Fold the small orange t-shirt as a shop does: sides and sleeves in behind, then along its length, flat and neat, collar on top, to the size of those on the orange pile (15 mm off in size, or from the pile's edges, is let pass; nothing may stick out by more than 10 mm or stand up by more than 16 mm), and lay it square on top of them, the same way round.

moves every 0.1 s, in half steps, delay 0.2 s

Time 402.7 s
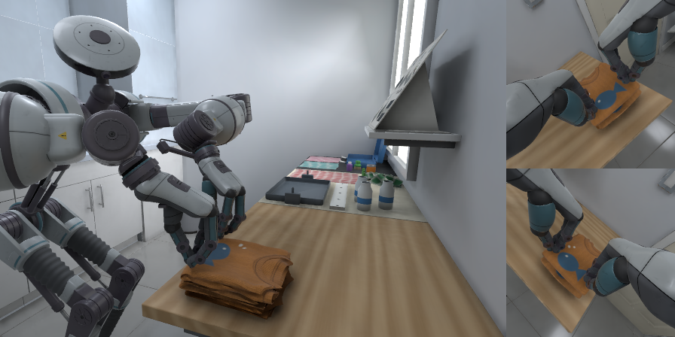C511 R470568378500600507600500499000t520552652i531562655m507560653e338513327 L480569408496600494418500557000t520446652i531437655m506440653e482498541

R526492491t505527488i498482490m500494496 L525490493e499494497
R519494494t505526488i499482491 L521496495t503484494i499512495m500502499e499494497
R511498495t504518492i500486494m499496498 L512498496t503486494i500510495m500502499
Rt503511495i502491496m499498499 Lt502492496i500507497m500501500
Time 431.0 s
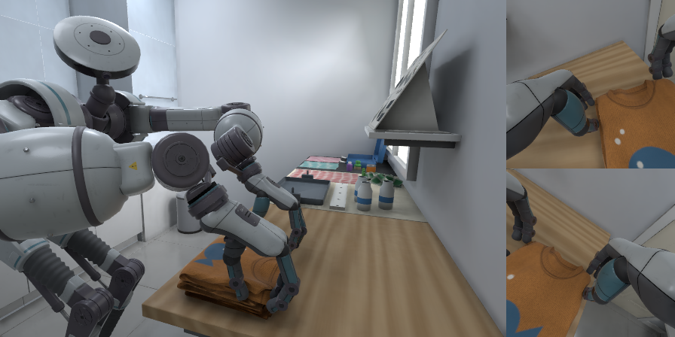C511 R501577361502600507597500475034t521531653i530585655m506585655e364531330 L512577406498599483401500515034t521469653i530415654m506415655e482507535

R501502503500504500500 L503500507
R501502503500504500500 L502500508
R502502501500504500500e503494499 L502500508
R502502501500504500500 L502500508
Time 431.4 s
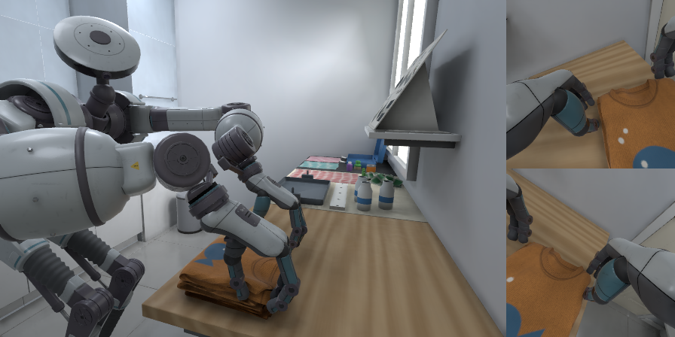C511 R501577361502600507596500472034t521531653i530585655m506585655e364531330 L512577408498599483401500515034t521469653i530415654m506415655e482508537

R502502501500504500500t501500500 L503500507
R501504503500504500500 L503500507
R499502502500504500500 L501498506
R500502500500504500500 L501500506
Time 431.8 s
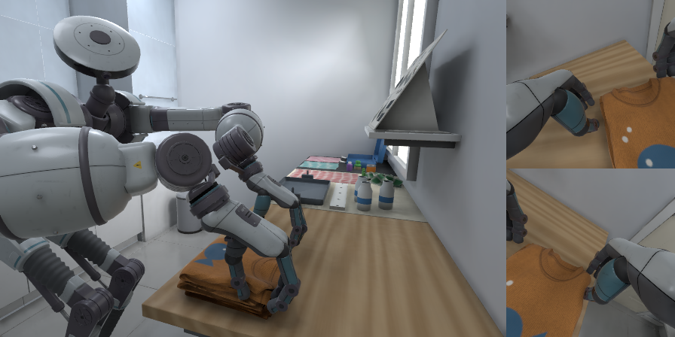C511 R501577362503600507595500469034t521531653i530585655m506585655e365531330 L513577409498599483401500515034t521469653i530415654m506415655e482508538

hold
R502502501 L502500501
hold
hold
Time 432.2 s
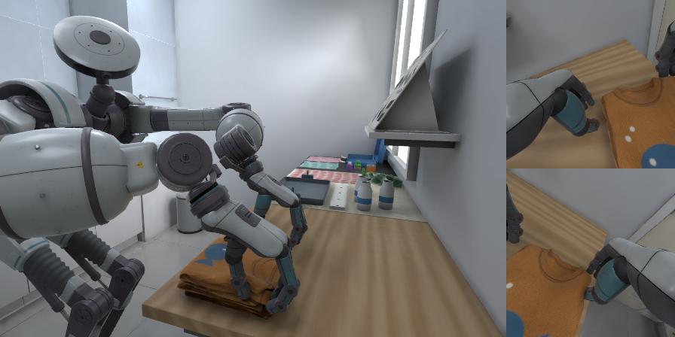C511 R501577362503600507594500467034t521531653i530585655m506585655e365531330 L513577410498599483401500515034t521469653i530415654m506415655e482508539

hold
R499500497 L502500501
R499500494500498500500 L502500501500502500500
R500500493500496500500 L504498501500504500500e501494503
R500500493500496500500 L506498502502506501500e500490500
R501500491500496500500 L508496503503508499500
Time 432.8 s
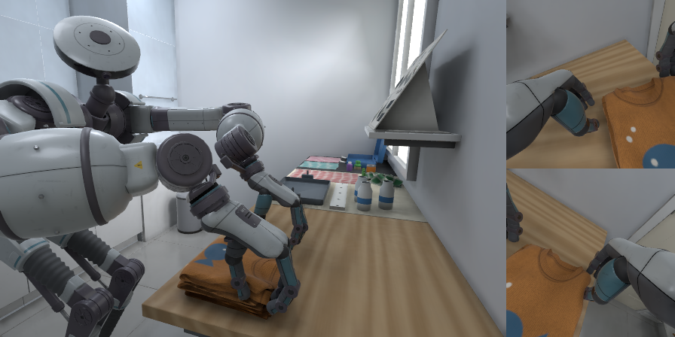C511 R501577361503600507595500468034t522530653i530585655m506585655e365531330 L513577411497599483401500516034t521469653i530415654m506415655e482508540

R501500488500496500500 L509494501501508498500
R500500490500494500500 L509494501501508498500
R501500488500494500500 L512492501502510501500
R501500488500492500500 L514490500502510501500
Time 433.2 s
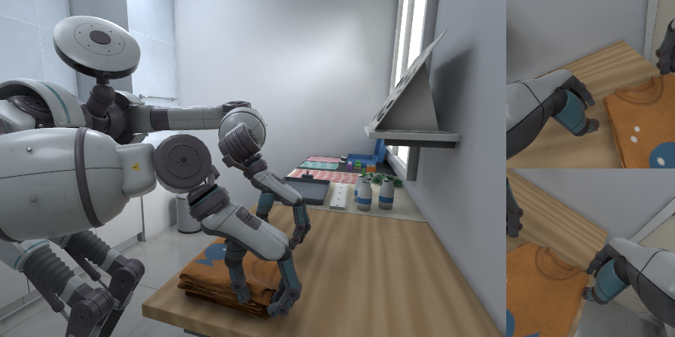C511 R502577359502600507596500471034t522530653i530585655m506585655e365531330 L515576411497599485402500522034t521469653i530415654m506415655e482506541

R502498487500492500500 L516488501503510499500
R502496487500492500500 L517488500501512498500
R504494488500490500500 L518486498501514498500
R505490489500490500500 L521486498504516498500
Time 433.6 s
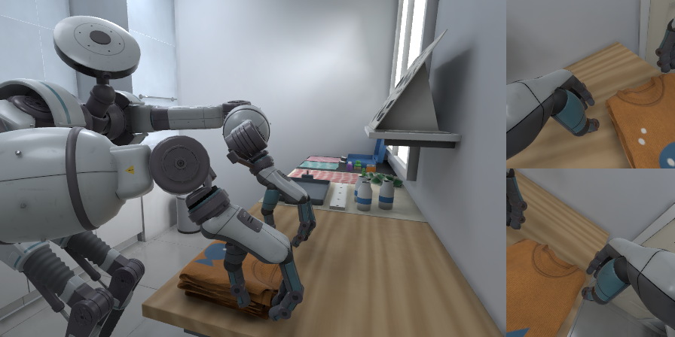C511 R502577357502600507597500476034t522530653i530585655m506585655e364530330 L518574411496599487404500529034t521469653i530415654m506415655e482505541

R508484488500488500500 L522484496504516498500
R512480486500488500500 L522482493503514499500e499488494
R515476489500490500500 L523480491503514499500e498486496
R517474490500490500500 L523480491501514498500e499490494
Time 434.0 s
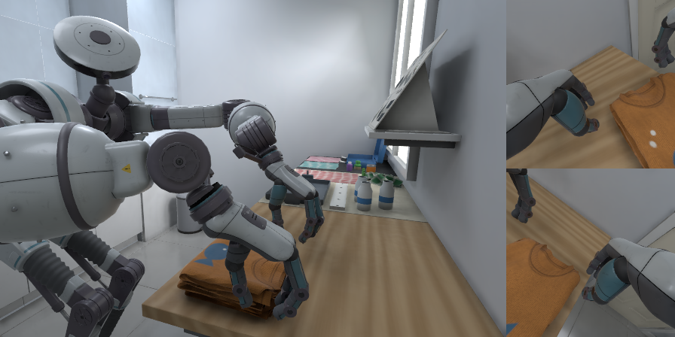C511 R503574354501600507599500484034t522530653i530585655m506585655e364530330 L522571411496599490408500540034t521469653i530415654m506415655e482504542

R517472490500490500500 L525480493501514498500
R516472491500490500500 L525480493501512498500
R516472491500492500500 L521480490501512498500
R515476493501492498500 L518484491503510499500
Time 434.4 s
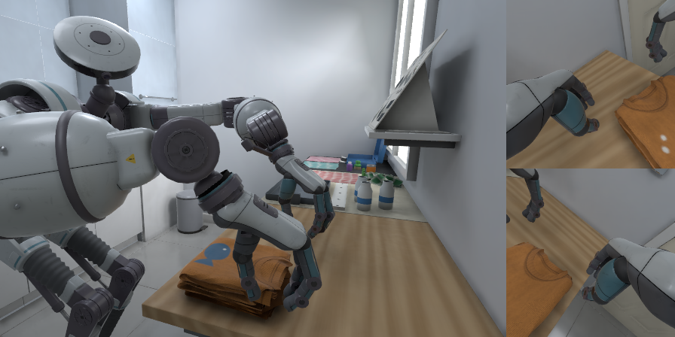C511 R506569352500600507600500492034t522530653i530585655m506585655e368530330 L527567409496600492413500549034t521469653i530415654m506415655e482502540

R513478495501492498500 L517486492503508499500
R512480494 L516486494501506498500
R509484497498496499500 L512488496501506498500
R506492499 L507494497
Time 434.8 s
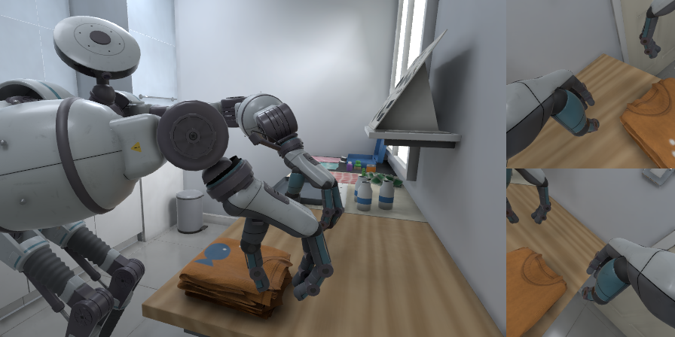C511 R509564350500600508600500498034t522530653i530585655m506585655e371530331 L531563407496600494417500555034t521469653i530415654m506415655e482501538

L503498499
R500500500
hold
Rt500499500i500501500m500502500 L497500501t500498500i500501500m500502500
R497498498t500496500i500505500m500505500 L490500500t500495500i500505500m500505500
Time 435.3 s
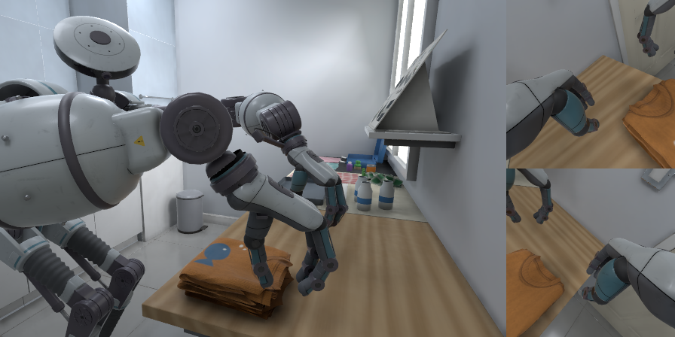C511 R511562350501600507600499499034t522530653i530585655m506585655e373530331 L533562407496600495418500557034t521469653i530415654m506415655e481501537

R494498498t500492500i500508500m500508500 L480500501m500505500
R491496499t500490500i500510500m500510500 L470498501t500496500i500505500m500506500e499488512
R489496498t500489500i500511500m500511500 L466498501t500496500i500505500m500506500e499488512
R488494496t500488500i500511500m500511500 L461496500t500496500i500505500m500506500e499490512
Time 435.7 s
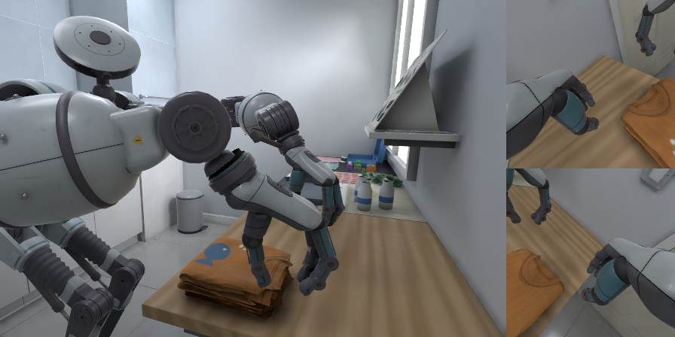C511 R510562350501600507600499499042t522527653i530590655m506590655e372530331 L531562407496600494418500557026t521465653i530418655m506419655e482501538

R487494498t500488500i500511500m500511500 L456500501t500496500i500505500m500506500e500494510
R485492497t500488500i500511500m500511500 L451498500t500496500i500505500m500506500e499488512
R483492496t500489500i500511500m500511500 L448500501t500496500i500505500m500506500
R483492496t500489500i500511500m500511500 L444498500t500496500i500505500m500506500
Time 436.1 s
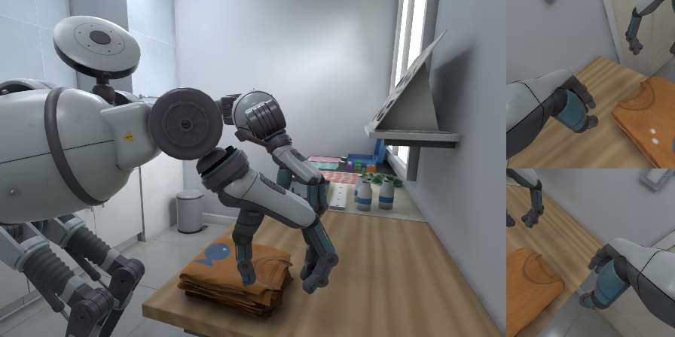C511 R507561350501600507600499499070t521513654i530603655m506603655e370529330 L522562407496600494418500557015t522461653i530424655m506426655e482499540

R483492496t500489500i500511500m500511500 L441500501t500496500i500505500m500506500
R482490495t500488500i500510500m500511500 L440500500t500496500i500505500e499488502
R481490496t500489499i500511499m500511500 L437500500t499495500i500506500e498486499
R479490495t500491498i500508498m500510499 L428502499t499495500e498488499
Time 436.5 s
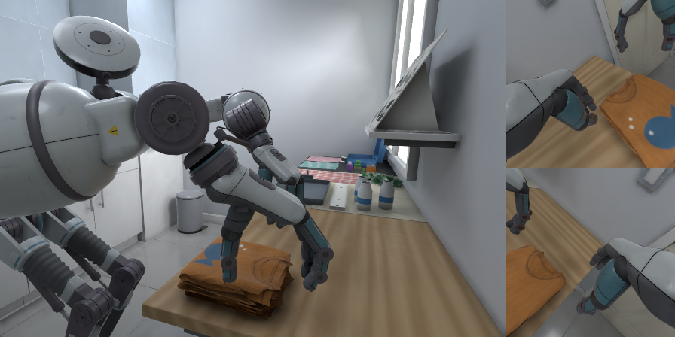C511 R504559349501600507600499499098t521499654i530618655m506617655e366527330 L510562407496600494418500557004t522456653i530430655m506433655e482497542

R477490494 L422506500t500495500e499494494
R477490494 L425510499t500497499i500503499m500501499e499496494
R479490495 L431512498t502487495i499509496m500504497e498496492
R478488492 L450512499t501487495i499510496e500502490
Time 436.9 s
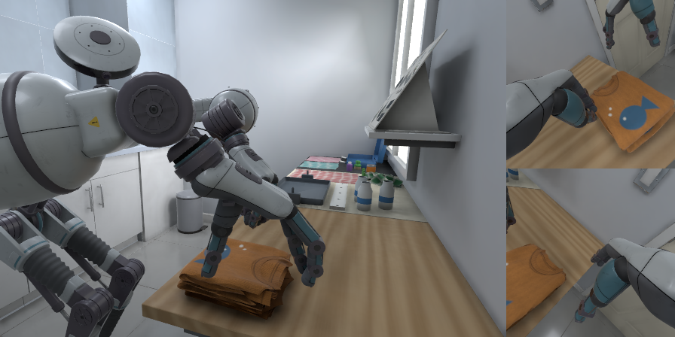C511 R499557348501600507600499499119t521487652i530626655m506630654e362525329 L496562407496600494418500557000t521451654i530435655m506436655e481495542

R477490494e478486497 L466514501t501491497i500507497m500502499e502504494
R476492496 L480520501t501499500i500502499m500499501
R477486494 L490518500
R476490496 L494524501
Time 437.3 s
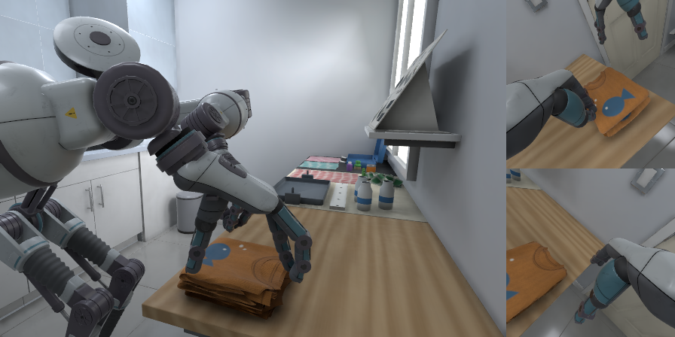C511 R495555346501600507600499499119t521486652i530624655m506631654e357523328 L484565407496600494418500557000t521449652i530436655m506438653e481495540

R477488494 L498522499t500499499
R477490494 L500522500
R477490494 L500518500
R477490494 L500516500t501493498i500507498m500504499
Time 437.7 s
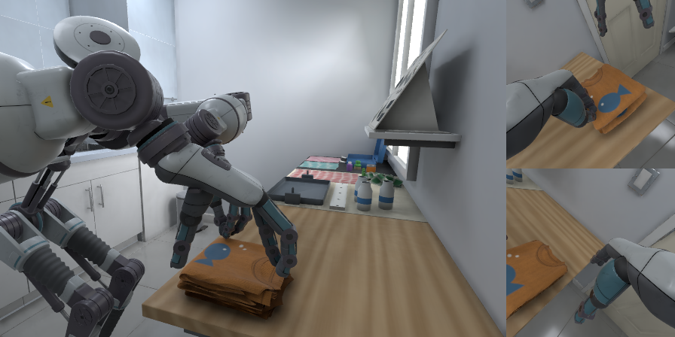C511 R490552345501600507600499499119t521486652i530624655m506631654e352519327 L483569407496600494418500557000t521450653i530435654m506437654e481498540

R477490494 L500516500t503480493i499515495m501508497
R479490495 L500514500t505469487i499522491m501511495
R481490496 L500512500t505469486i499522490m501510495
R481492496 L500512500i499522489
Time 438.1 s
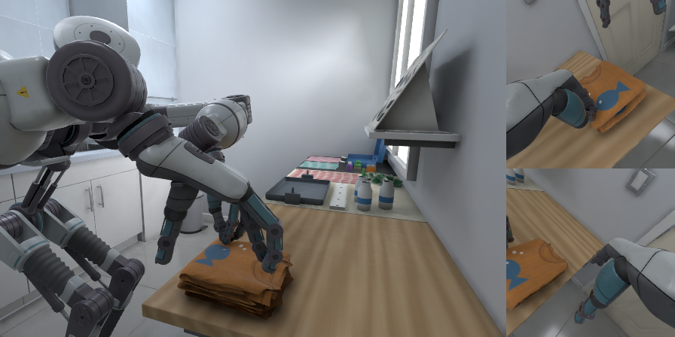C511 R485550344501600507600499499119t521486652i530624655m506631654e347516327 L483573407496600494418500557000t520449652i530437654m506439653e482500540

R482492495 L500512500e499500497
R483492496 L500508500
R483492496 L500508500i498521490
R486494495
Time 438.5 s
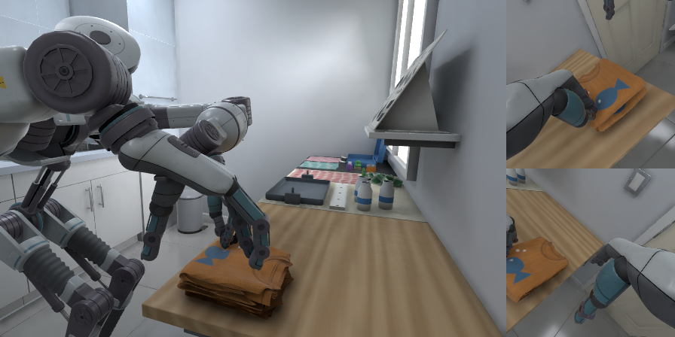C511 R481548343501600507600499499119t521486652i530624655m506631654e342513327 L483575408496600494418500557000t520448652i530438654m506441653e482501540

R488494496
R491496496
R491496496
R491498496
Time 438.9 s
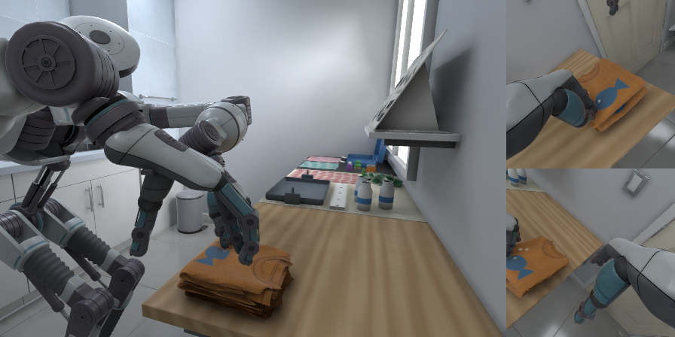C511 R477547343501600507600499499119t521486652i530624655m506631654e339511327 L483575408496600494418500557000t520448652i530438654m506441653e482501540

R492498497
hold
hold
hold
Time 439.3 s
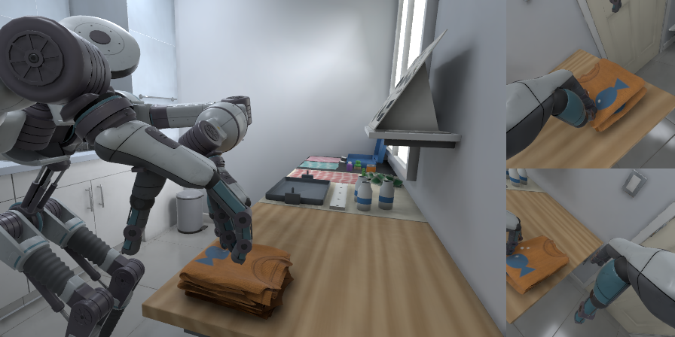C511 R475546342501600507600499499119t521486652i530624655m506631654e337510327 L483575407496600494418500557000t520448652i530438654m506441653e482501540

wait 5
R503502499 L500504500
L500500500
L501496498
L501492498
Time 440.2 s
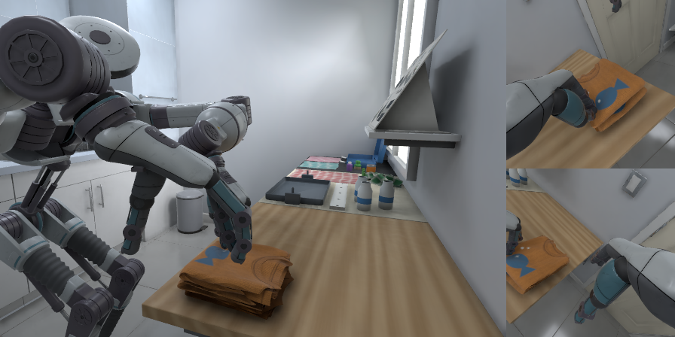C511 R475546342501600507600500499119t521486652i530624655m506631654e337510327 L483575408496600494418500557000t520448652i530438654m506441653e482501540

L500488500
L500484500
L500482500
L500480500
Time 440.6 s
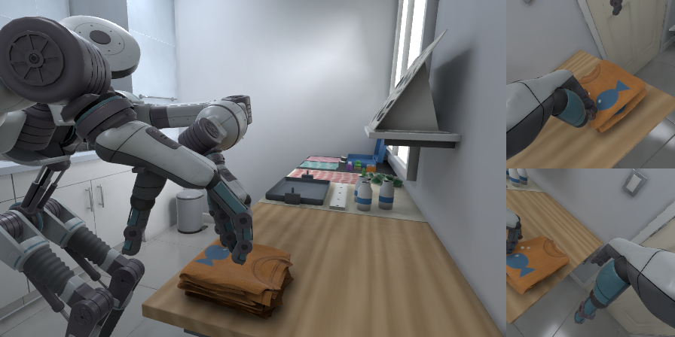C511 R476546342500600507600500499119t521486652i530624655m506631654e337510327 L483573407496600494418500557000t520448652i530438654m506441653e482500540

L500476500
L500474500e497478501
L500484500
hold
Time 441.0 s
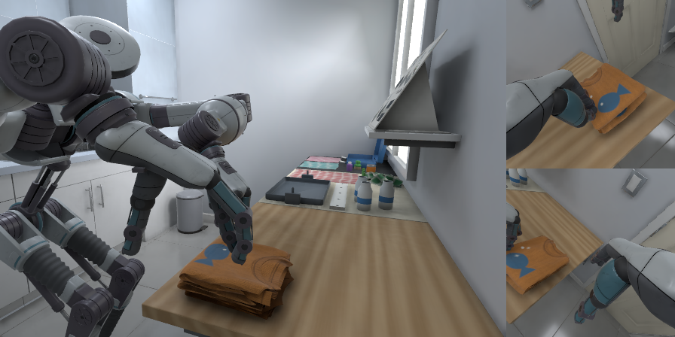C511 R476546342500600507600500499119t521486652i530624655m506631654e337510327 L483569407496600494418500557000t520448652i530438655m506441653e482498540

Lt504479491i499514493m500503497
L500500500
Lt504477490i499515492
L500496500t504476489i499517492
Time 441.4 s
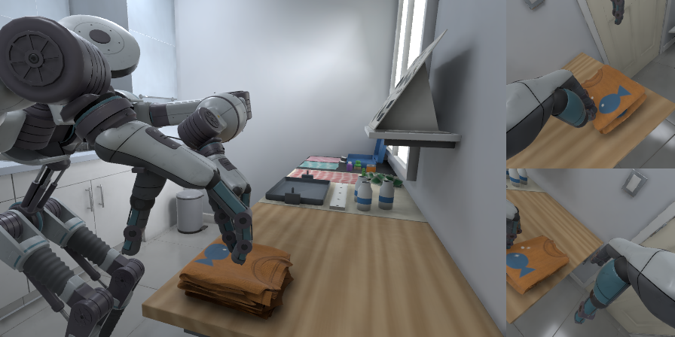C511 R476546342500600507600500499119t521486652i530624655m506631654e337509327 L483567407496600494418500557000t520448652i530437654m506440653e481496540

L502484504t502499500i500495501m499485504
L505470511t500536505i501458505m498459507
L507460522t497563501i501439500m498435502
L512458532t500560500i500445497m500450499
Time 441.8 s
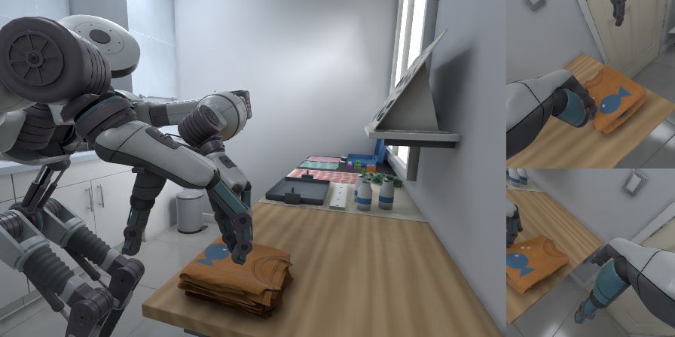C511 R476546342500600507600500499119t521486652i530624655m506631654e337509327 L483565408496600494418500557000t521447652i531433655m506432655e481496540

L514458539t501537496i499470494e498472545
L517462543t502516497m501488497e498474549
L515470545m501494498e498482549
L517474546e497486547
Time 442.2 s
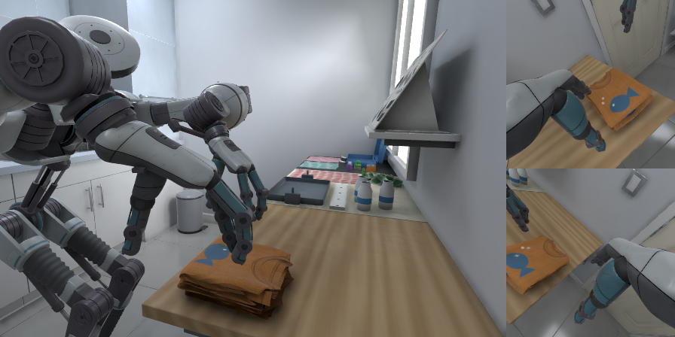C511 R476546342500600507600500499119t521486652i530624655m506631654e337510327 L485556415496600494418500557117t521511653i531373654m505375656e481491547

L515478549t501500500i499500500e496490548
L516478550e494488554
R500500500 L518482551
L517484553
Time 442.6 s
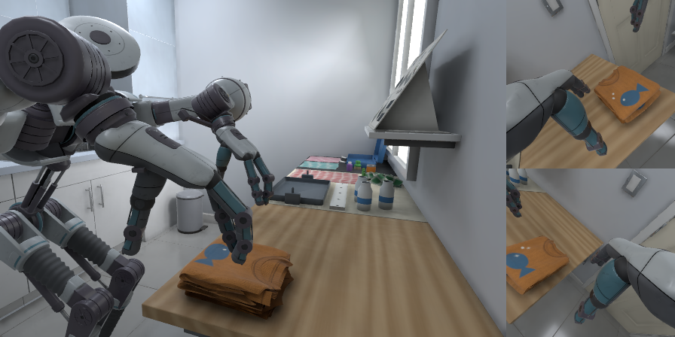C511 R476546342501600507600499499119t521486652i530624655m506631654e337510327 L489551425496600494418500557119t521514652i530370653m506370654e480488558

L518486551
L518488551e491496552
L516492550e490498549
L516492547e490498546
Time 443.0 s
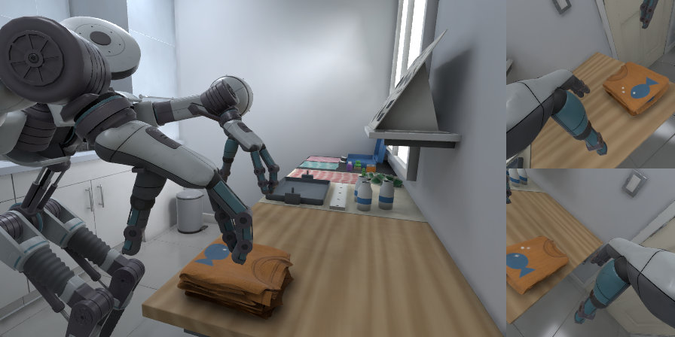C511 R476546342501600507600499499119t521486652i530624655m506631654e337511327 L492548436496600494418500557119t522514652i530370653m506370654e479487570

L512498542e490502542
L513496538e490498539
L512498532
L510496524
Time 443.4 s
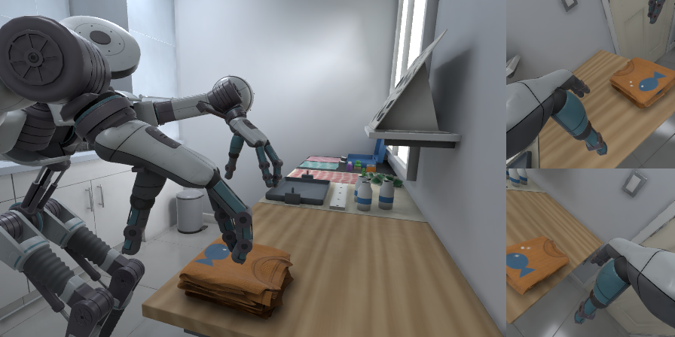C511 R476546342500600507600500499119t521486652i530624655m506631654e337510327 L496546446496600494418500557119t522514652i530370653m506370654e477487580

L504502515
hold
hold
hold
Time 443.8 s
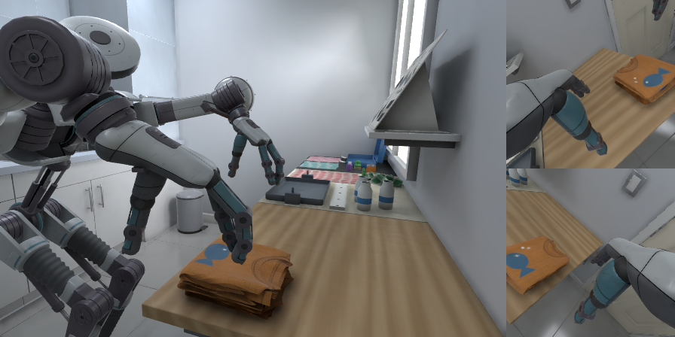C511 R476546342501600507600500499119t521486652i530624655m506631654e337510327 L497546450496600494418500557119t522514652i530370653m506370654e475487585

hold
hold
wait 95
R511500505499502504500t500506501i500503499m500498500
R522500510502502508500t500510501i500500499m500495500
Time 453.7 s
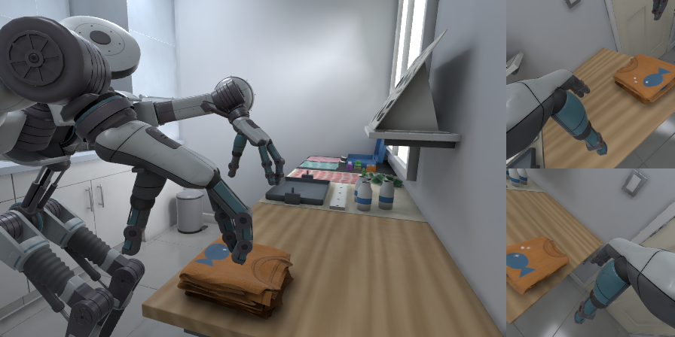C511 R476546342500600507600500499119t521486652i530624655m506631654e337510327 L497546450496600494418500557119t522514652i530370653m506370654e475487585

R534502514502502511500t500512501i500496499m500492500
R539502514501504513500t500511501i500494499m500490501
R542504520500504514500t500511500i500494498m500489500
R544504521500504514500t500511500i500494499m500489500
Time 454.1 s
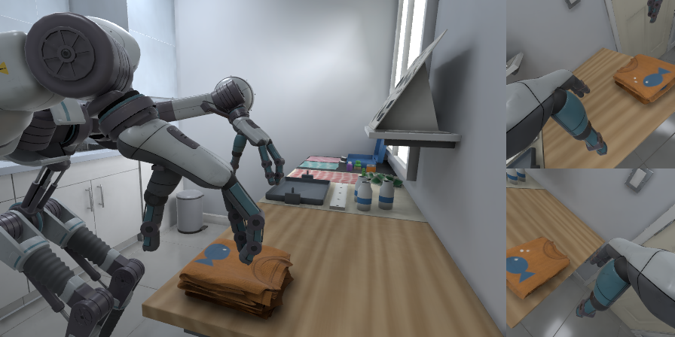C511 R480546344495600508600506498105t521497653i530620656m506624654e345515327 L497546450496600495418500557119t522514652i530370653m506370654e475487585

R547504523500504517500t500511500i500492500m500489500e590524511
R552506524500506517500t500511500i500491500m500489500e592520515
R556508529499506519500t500511500i500489500m500489500e602522522
R557510530501506520500t500510500i500489500m500489500
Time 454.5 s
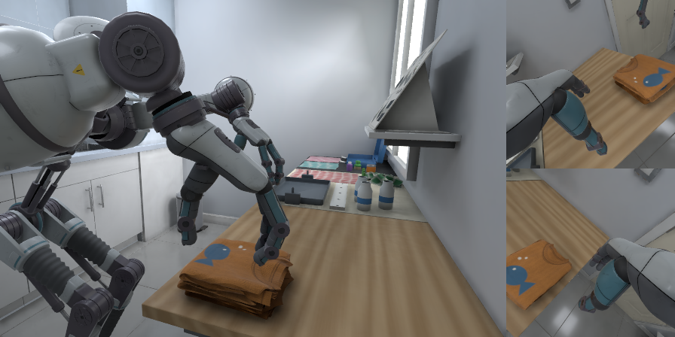C511 R489547348483598509598517494080t521510653i530611655m506610654e362522328 L497546450496600495418500557119t522514652i530370653m506370654e475487585

R556510531500506522500t500509500i500489500m500489500
R554514530500506524500t500508500i500489500m500489500
R554516535500506524500t500507500i500489500m500494500
R554516535500506524500t500501500i500495500m500495500
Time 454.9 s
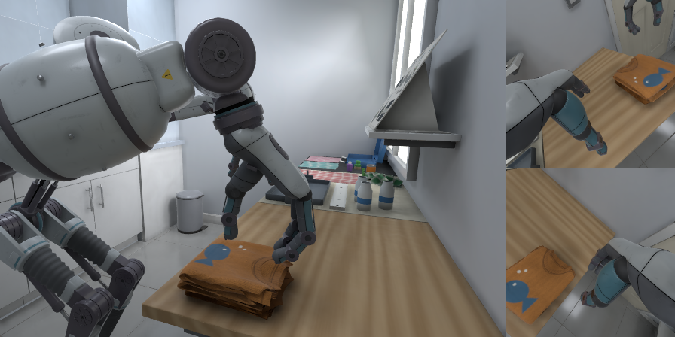C511 R501549355469594511594532490054t521522653i530597655m506596654e384526334 L497546450496600495418500557119t522514652i530370653m506370654e475487585

R548518536500508524500t500502500i500496500m500496500
R545518536500508524500m500499500
R542520538501506520500t501510498i500493499m500497499
R539522542500504514500t500501500i500499500m500499500
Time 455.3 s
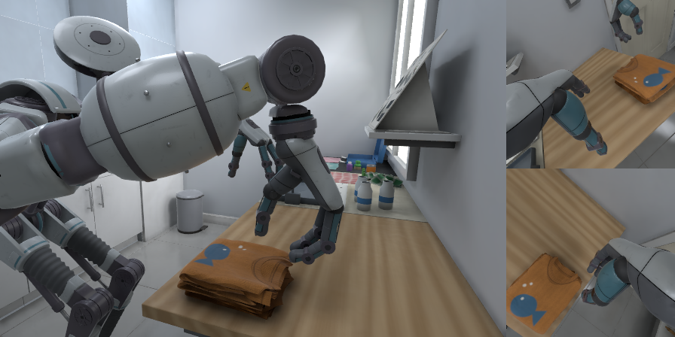C511 R511552362453587515586549485043t521526653i530589655m506589654e405527343 L497546450496600495418500557119t522514652i530370653m506370654e475487585

R537528542499502512500t500504500i500497500m500498500
R534532545499502512500t499496501i500503501m500500501e547502537
R533534544501504513500i500502500e544502538
R531534543501504513500t500497500e545504541
